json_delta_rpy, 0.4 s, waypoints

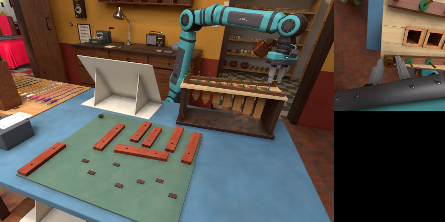R 545 417 1010, 0 0 -100, 13 -99 0, 29. Base. Camera 1351 -55 1248, -88 -1 -47, -3 100 4

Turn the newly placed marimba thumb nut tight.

{"arm": {"position": {"x": 0.1, "y": 0.1, "z": -0.1}, "rotation": {"roll": 0.0, "pitch": 0.0, "yaw": -0.2}, "grip": 0.16}, "base": {"forward": 0.5, "left": -1.1, "turn_left": 0.0}}
